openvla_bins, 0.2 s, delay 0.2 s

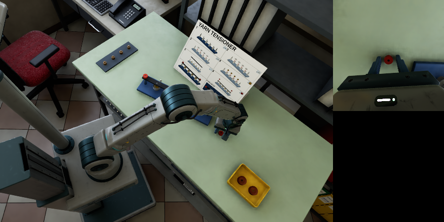R 278 112 1119, -8 45 89, -93 -35 9, 42. Base. Camera 1040, 7 -45 -89

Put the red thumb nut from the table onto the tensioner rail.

128 128 128 128 128 128 41 128 128 128
